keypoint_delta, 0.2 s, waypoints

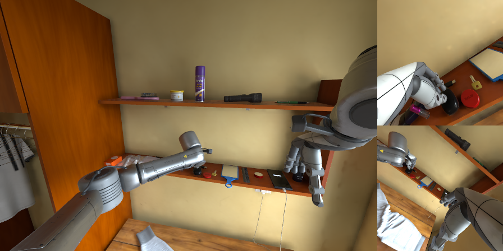R 264 220 317, 0 100 0, 25 0 97, 104, tips 9 -10 133, 25 112 135, 7 113 135, -11 113 131. L 48 408 739, 3 98 19, -19 19 -96, 8, tips 17 -38 134, 25 -63 136, 7 -63 136, -11 -43 72. Camera 458, 0 25 97, 100 0 0

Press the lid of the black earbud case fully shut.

R500500499501500500501499500 L500512500500500503498502494t500500500i500500500m500500500r500500499
